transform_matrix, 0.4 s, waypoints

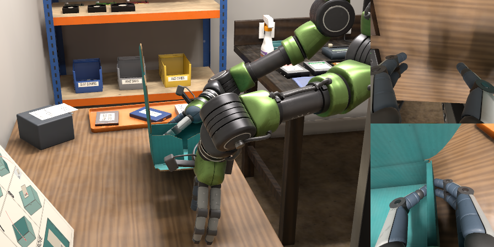R 484 -127 36, 81 22 -54, 3 -95 -32, 4, tips 0 -10 143, 12 10 145, -12 11 145. L 430 295 52, 17 4 -98, 3 -100 -4, 100, tips 0 59 145, 12 -58 147, -12 -58 146. Base. Camera 513 1135 596, -6 -92 -38, -100 8 -2
right matrix: 0.584 0.033 0.811 0.484 -0.246 -0.945 0.215 -0.127 0.774 -0.325 -0.543 0.036; gripper: 0.004; thumb: 0.000 -0.010 0.143; index: 0.012 0.010 0.145; middle: -0.012 0.011 0.145
left matrix: 0.984 0.031 0.174 0.430 0.024 -0.999 0.042 0.295 0.175 -0.037 -0.984 0.052; gripper: 0.100; thumb: 0.000 0.059 0.145; index: 0.012 -0.058 0.147; middle: -0.012 -0.058 0.146
base: 0.000 0.000 0.000

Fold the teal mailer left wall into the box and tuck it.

right matrix: 0.570 0.037 0.821 0.484 -0.047 -0.996 0.078 -0.118 0.820 -0.083 -0.566 0.028; gripper: 0.000; thumb: 0.000 0.007 0.134; index: 0.012 -0.006 0.139; middle: -0.012 -0.003 0.139
left matrix: 0.984 0.031 0.174 0.433 0.025 -0.999 0.039 0.270 0.175 -0.034 -0.984 0.053; middle: -0.012 -0.058 0.147
